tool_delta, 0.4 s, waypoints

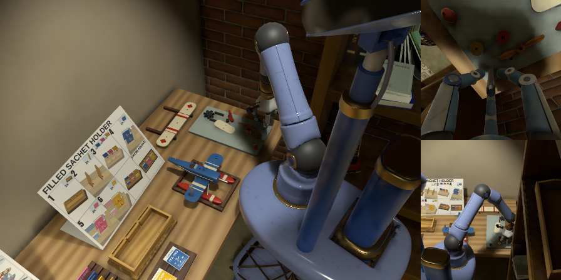R 189 1021 1026, 0 100 -1, -5 1 100, 26, tips 0 -21 147, 18 11 147, -18 11 147. Base. Camera 1075, -3 74 67, 100 5 0

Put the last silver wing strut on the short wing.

R500500500500500500489t500506500i495497500m504497500 B500500500
